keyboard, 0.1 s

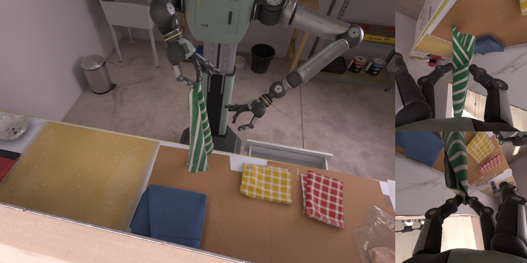R -8 558 632, 41 80 -43, 81 -10 58, 0, tips 0 -6 145, 23 78 145, 0 7 149, -23 87 142. L 194 892 728, -73 58 -38, 46 0 -89, 30, tips 0 25 145, 23 -103 129, 0 -23 147, -23 -102 129. Base. Camera 1979, 0 79 61, 100 -1 0

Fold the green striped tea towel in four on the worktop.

R> r1 i1 e2 l2
